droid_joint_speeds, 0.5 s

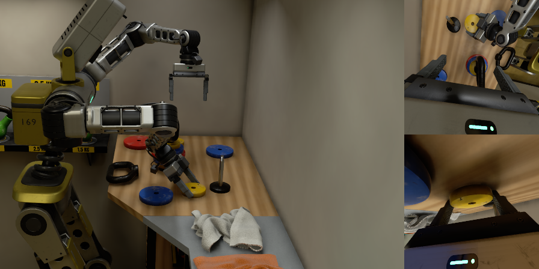R joints 94 -1 -125 99 -129 79 -48, 462 -8 16, 64 -19 -74, 29 96 0, 88. L joints 132 38 -113 93 -51 83 -36, 440 137 309, 2 -21 -98, -100 -7 0, 110. Torso joints 426. Base. Camera 330 -1621 813, 9 94 -34, 100 -7 6

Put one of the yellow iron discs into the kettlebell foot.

[0.16, 0.08, 0.08, 0.16, 0.07, 0.01, -0.10, 0.29, 0.00, 0.00, 0.00, 0.01, 0.00, 0.00, 0.00, 0.00, 0.000, 0.000, 0.000, 0.000]
